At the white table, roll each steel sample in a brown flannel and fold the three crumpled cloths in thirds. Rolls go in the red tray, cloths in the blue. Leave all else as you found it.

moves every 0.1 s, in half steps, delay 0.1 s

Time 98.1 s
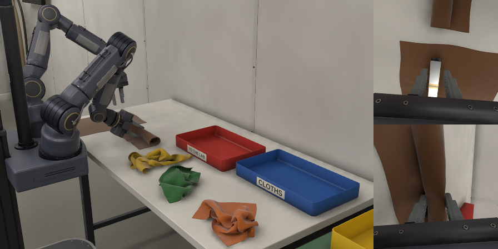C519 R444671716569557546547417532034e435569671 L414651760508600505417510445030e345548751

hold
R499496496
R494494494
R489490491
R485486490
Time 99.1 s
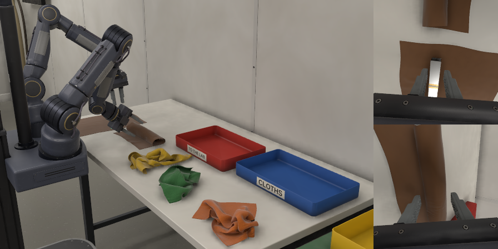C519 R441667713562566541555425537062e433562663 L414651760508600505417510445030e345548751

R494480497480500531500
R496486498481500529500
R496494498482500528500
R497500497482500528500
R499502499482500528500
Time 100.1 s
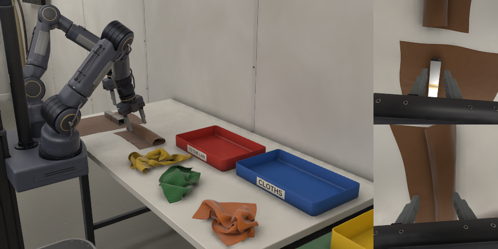C519 R441664714519597512581477554062e436556646 L414651760508600505417510445030e346548751

R506502503484498527500
R506500503484498524500
R504500502490500515500
hold
hold
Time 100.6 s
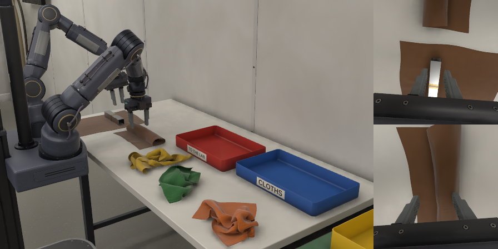C519 R443664715500600500583500555062e444564648 L414651760508600505417510445030e345548751

hold
R497516497
R497532497
R496536496
R496528498
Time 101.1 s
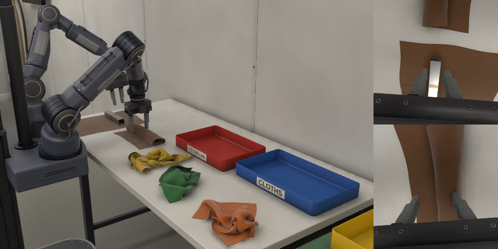C519 R443669714500600500583500555062e445566649 L414651760508600505417510445030e345548751

R496522496
R496520496499500501493
R499520499
hold
R497518497497500506493
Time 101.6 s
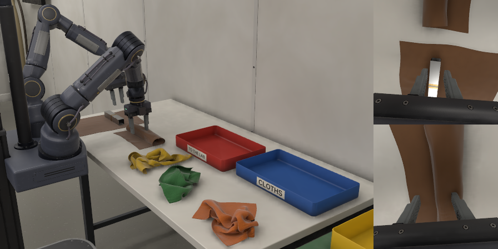C519 R443670715503600502583497555055e445566650 L414651760508600505417510445030e346548751

R494518494497500506493
R493518493496500507493
R492518491496498507493
R492518491496498507493
R492518491494500506493
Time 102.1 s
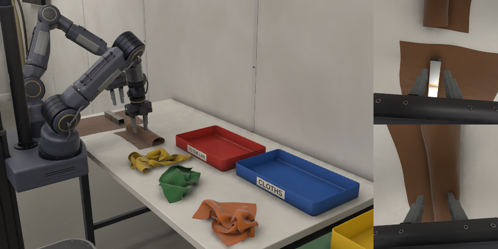C519 R444670715503600502583496555040e445566650 L414651760508600505417510445030e346548751

R493518493494500506493
R492518491496500507493
R492518491497500506493
R492518491497500506493
R492518491494500506493
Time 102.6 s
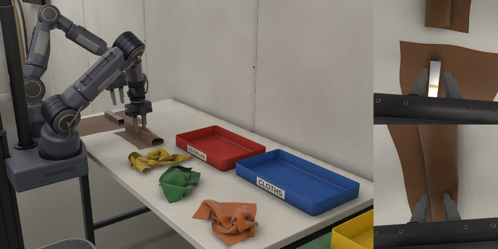C519 R444670716503600502583496555024e445566650 L414651760508600505417510445030e346548751

R492518491494500506493
R492520491496500504493
R492520491497500506493
R490520490497500506494
R490520490496500507495
